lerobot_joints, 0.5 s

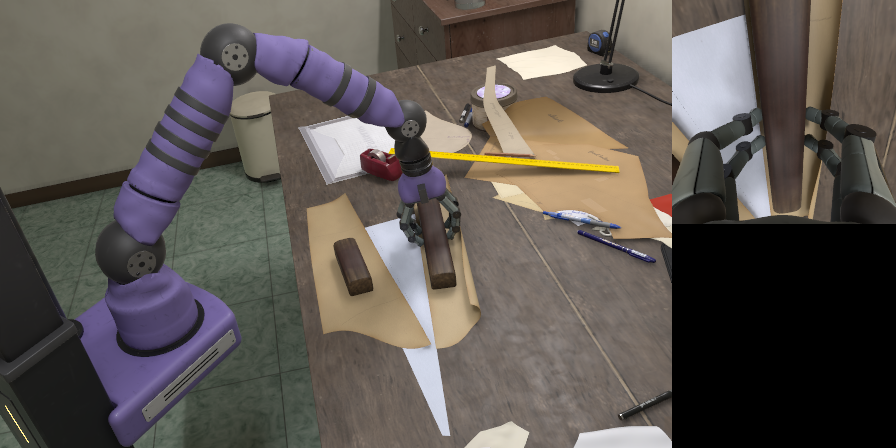R joints 19 39 -20 94 14 43 10, 524 -309 30, 7 -10 -99, 59 -80 13, 44, tips 18 -30 146, 18 30 147, -18 30 147, -18 -30 147. Torso joints 411. Camera -412 -919 822, 61 57 -55, 59 -79 -15
{"j1.pos": 18.8, "j2.pos": 39.1, "j3.pos": -19.6, "j4.pos": 93.9, "j5.pos": 14.1, "j6.pos": 42.5, "j7.pos": 10.4, "grip.pos": 35, "thumb_x.pos": 18.5, "thumb_y.pos": -30.1, "thumb_z.pos": 145.8, "index_x.pos": 18.4, "index_y.pos": 30.3, "index_z.pos": 146.8, "middle_x.pos": -18.4, "middle_y.pos": 30.3, "middle_z.pos": 147.0, "ring_x.pos": -18.4, "ring_y.pos": -29.9, "ring_z.pos": 146.8, "t1.pos": 410.7}

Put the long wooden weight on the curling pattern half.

{"j1.pos": 17.5, "j2.pos": 33.0, "j3.pos": -21.7, "j4.pos": 89.4, "j5.pos": 11.4, "j6.pos": 53.0, "j7.pos": 12.2, "grip.pos": 60, "thumb_x.pos": 18.5, "thumb_y.pos": -48.4, "thumb_z.pos": 145.8, "index_x.pos": 18.4, "index_y.pos": 47.6, "index_z.pos": 146.1, "middle_x.pos": -18.4, "middle_y.pos": 47.6, "middle_z.pos": 146.4, "ring_x.pos": -18.4, "ring_y.pos": -47.9, "ring_z.pos": 146.2, "t1.pos": 410.8}
